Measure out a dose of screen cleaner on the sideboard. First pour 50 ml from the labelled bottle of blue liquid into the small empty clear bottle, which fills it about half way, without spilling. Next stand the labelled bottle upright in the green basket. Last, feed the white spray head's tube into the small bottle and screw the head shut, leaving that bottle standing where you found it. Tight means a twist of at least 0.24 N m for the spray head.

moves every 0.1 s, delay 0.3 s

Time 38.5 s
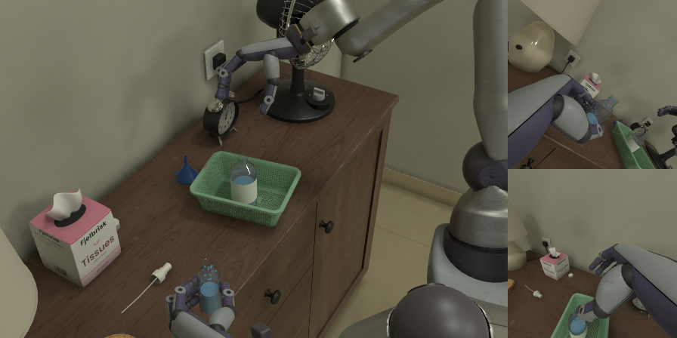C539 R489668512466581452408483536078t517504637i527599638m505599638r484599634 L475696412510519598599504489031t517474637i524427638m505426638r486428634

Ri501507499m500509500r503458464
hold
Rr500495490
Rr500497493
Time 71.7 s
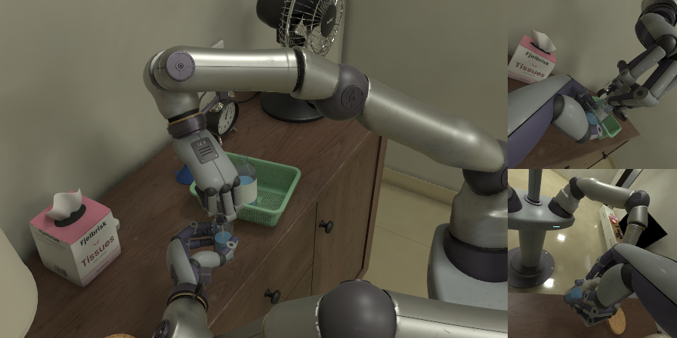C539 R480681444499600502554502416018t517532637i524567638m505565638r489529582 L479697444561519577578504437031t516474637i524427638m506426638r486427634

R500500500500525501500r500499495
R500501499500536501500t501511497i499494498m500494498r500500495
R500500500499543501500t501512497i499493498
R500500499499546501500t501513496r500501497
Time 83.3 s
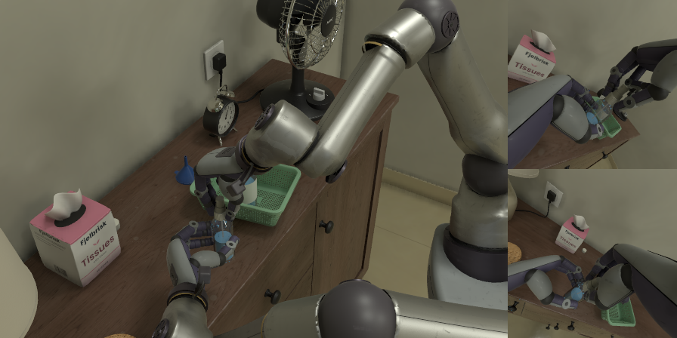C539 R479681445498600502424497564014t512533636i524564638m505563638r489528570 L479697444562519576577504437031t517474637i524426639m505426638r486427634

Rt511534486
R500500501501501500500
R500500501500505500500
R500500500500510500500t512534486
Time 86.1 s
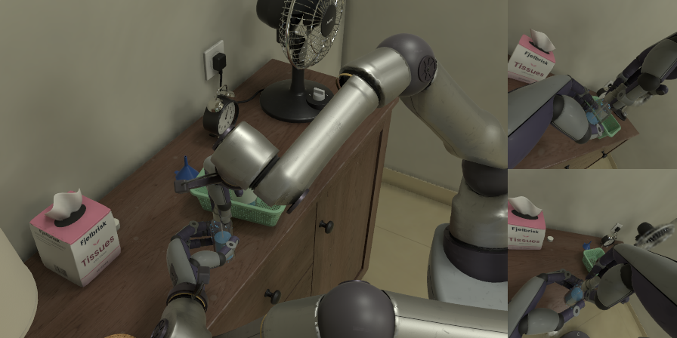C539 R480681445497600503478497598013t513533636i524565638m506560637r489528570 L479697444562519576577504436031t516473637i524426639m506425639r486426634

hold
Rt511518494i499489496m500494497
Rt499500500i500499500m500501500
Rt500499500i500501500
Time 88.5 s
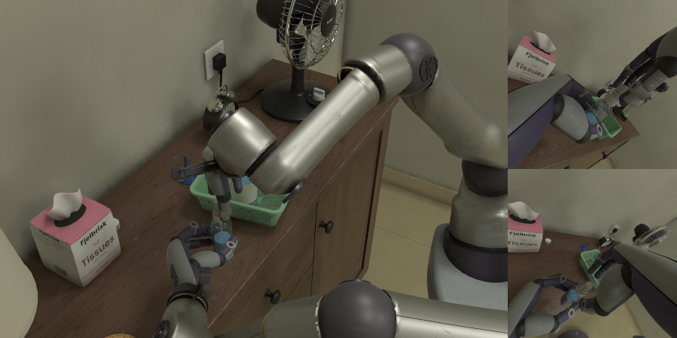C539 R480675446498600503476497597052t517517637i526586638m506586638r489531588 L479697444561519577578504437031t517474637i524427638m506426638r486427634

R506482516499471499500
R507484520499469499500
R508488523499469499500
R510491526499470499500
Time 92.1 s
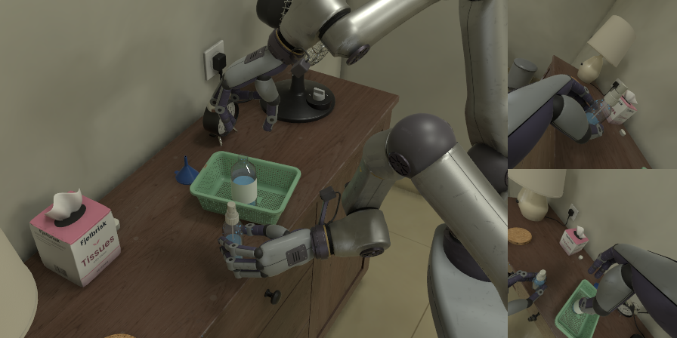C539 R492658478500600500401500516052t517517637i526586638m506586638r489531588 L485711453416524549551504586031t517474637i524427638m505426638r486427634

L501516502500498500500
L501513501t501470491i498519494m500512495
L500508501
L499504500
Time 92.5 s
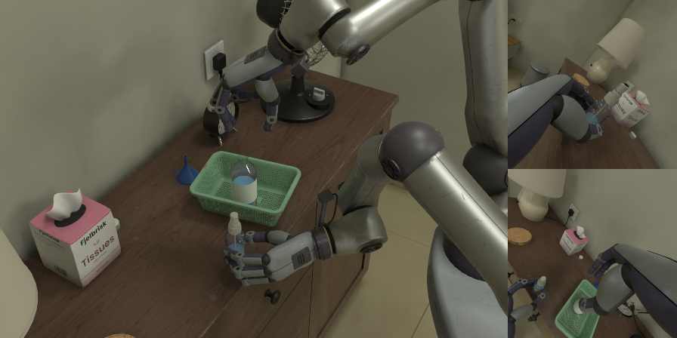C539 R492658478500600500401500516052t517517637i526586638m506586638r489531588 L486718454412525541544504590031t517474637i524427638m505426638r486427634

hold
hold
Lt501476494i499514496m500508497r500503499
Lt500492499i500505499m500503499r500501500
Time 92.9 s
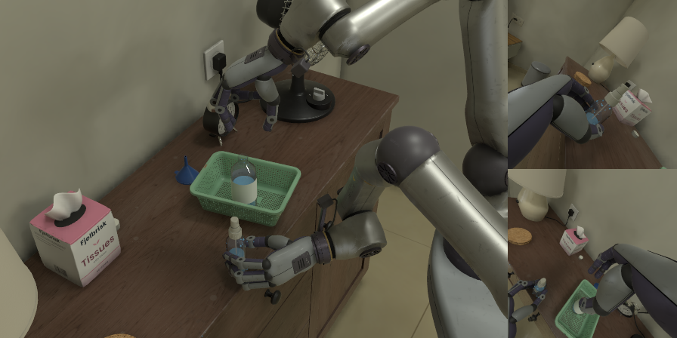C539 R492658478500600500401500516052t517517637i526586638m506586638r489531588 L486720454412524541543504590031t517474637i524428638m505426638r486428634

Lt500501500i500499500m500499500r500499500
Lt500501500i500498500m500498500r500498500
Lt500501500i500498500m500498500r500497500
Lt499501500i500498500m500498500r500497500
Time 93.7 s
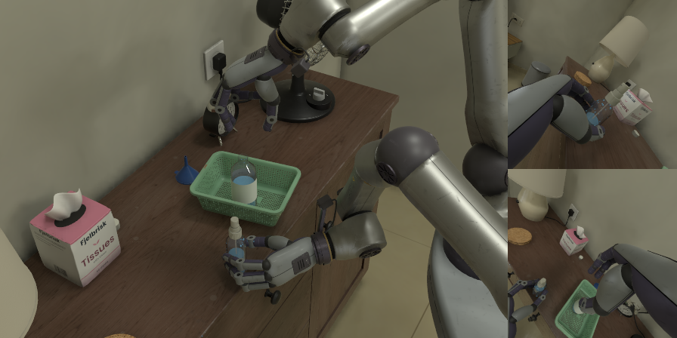C539 R492658478500600500401500516052t517517637i526586638m505586638r489531588 L486721454412524541543504590038t517478637i525423639m505423638r486423634

Lt500510500r499487500
hold
hold
hold
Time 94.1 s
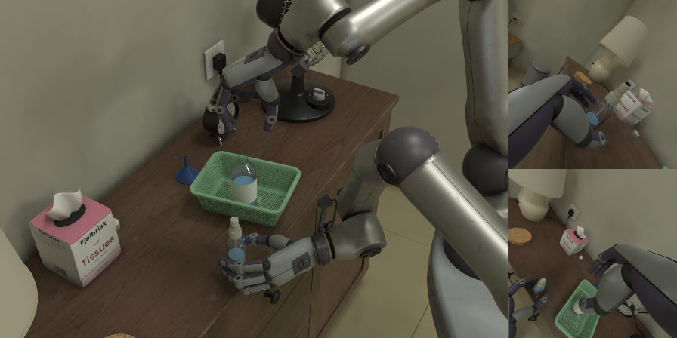C539 R492658478500600500401500516052t517517637i526586638m506586638r489531588 L486721454412524541543504590069t516492637i526407639m506406638r485408634

L501499500
L506496498
L512492494
L519485491
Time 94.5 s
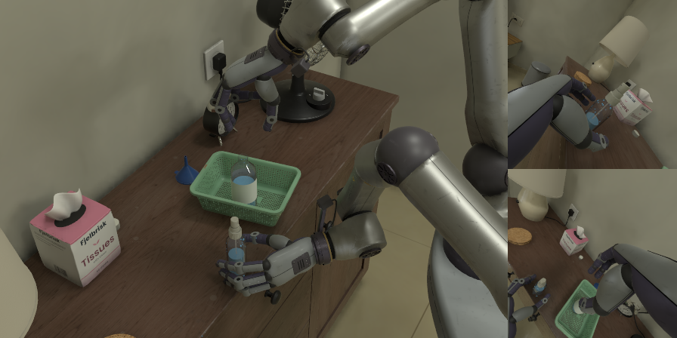C539 R492658478500600500401500516052t517517637i526586638m506586638r489531588 L486721454412524541543504590075t516495637i527403638m506403638r484402634

L524480489
L523480489
L520481490
L521479490
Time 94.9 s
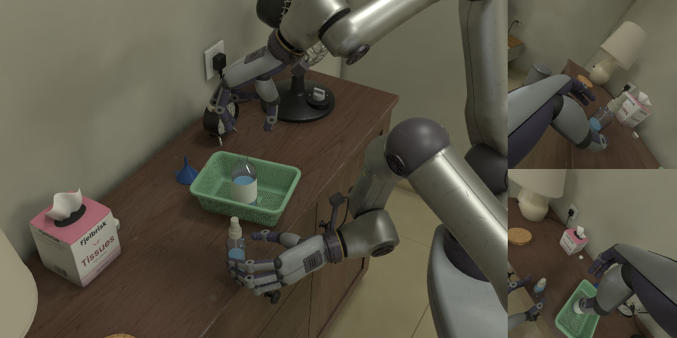C539 R492658478500600500401500516052t517517637i526586638m506586638r489531588 L492716451412524541544504590075t516495637i527403638m506403638r484402634

L523477489
L519480491
L512485494
L506493497
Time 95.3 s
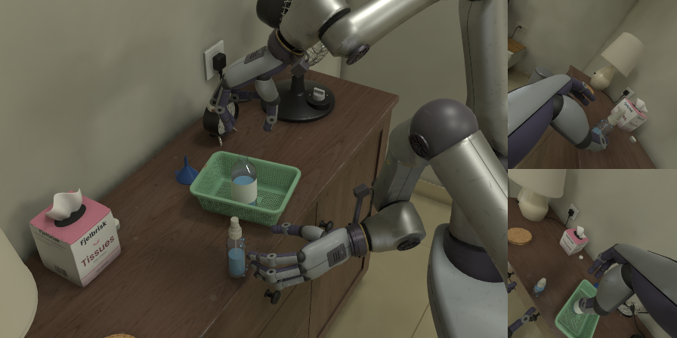C539 R492658478500600500401500516052t517517637i526586638m505586638r489531588 L502707447412524541543504590075t516495637i527403638m506403638r484402634

hold
L500500500
hold
hold
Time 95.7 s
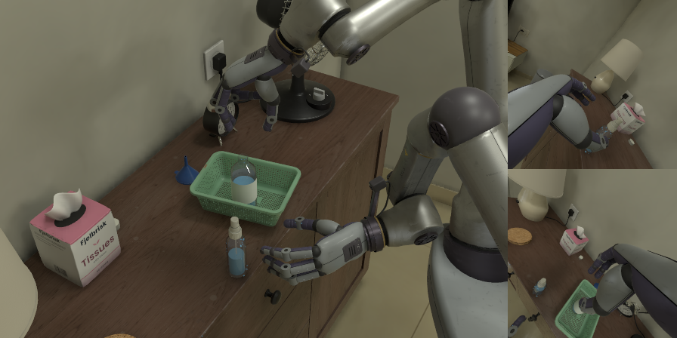C539 R492658478500600500401500516052t517517637i526586638m505586638r489531588 L507701445412524541543504590075t516495637i527403638m506403638r484402634

hold
hold
hold
hold
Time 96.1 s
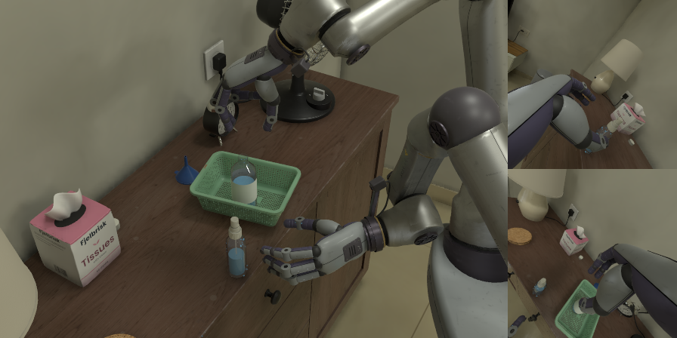C539 R492658478500600500401500516052t517517637i526586638m505586638r489531588 L507701445412524541543504590075t516495637i527403638m505403638r484402634

hold
hold
hold
hold
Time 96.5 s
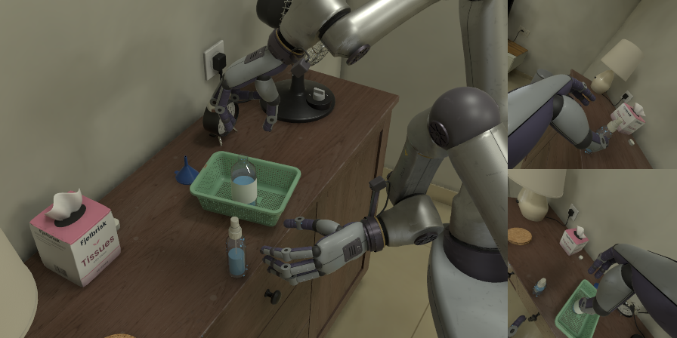C539 R492658478500600500401500516052t517517637i526586638m506586638r489531588 L507701445412524541543504590075t516495637i527403638m505403638r484402634

hold
hold
hold
hold
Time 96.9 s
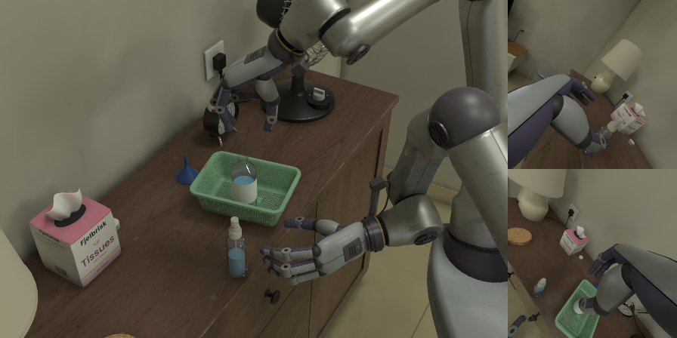C539 R492658478500600500401500516052t517517637i526586638m506586638r489531588 L507701445412524541543504590075t516495637i527403638m506403638r484402634

hold
hold
hold
hold
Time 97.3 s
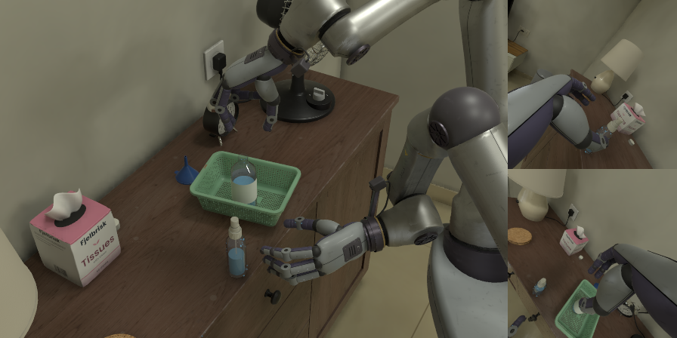C539 R492658478500600500401500516052t517517637i526586638m506586638r489531588 L507701445412524541543504590075t516495637i527403638m506403638r484402634

done
